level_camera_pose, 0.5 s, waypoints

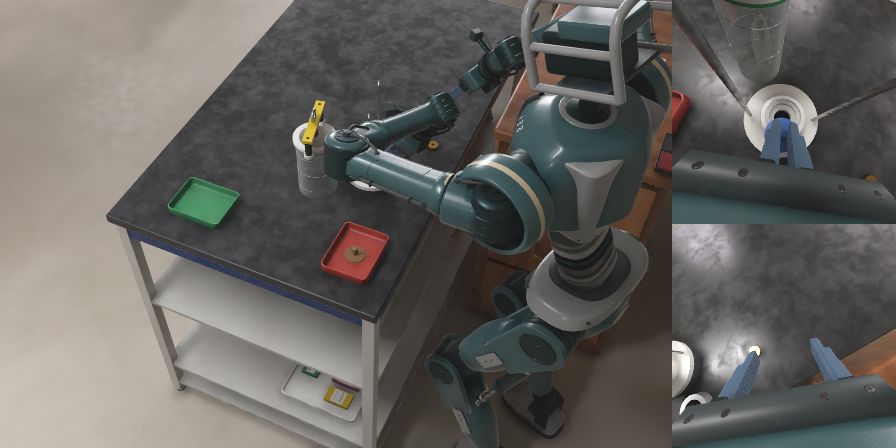R 276 1301 1556, -42 81 40, 70 0 72, 71. L 83 1326 1360, -56 81 21, 35 0 94, 10. Base. Camera 1415, -2 76 65, 100 3 0
R569825639458581540570500572071 L521832590444581521535500594010 B500500500

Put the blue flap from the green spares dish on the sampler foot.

L517833591444581521535500594000
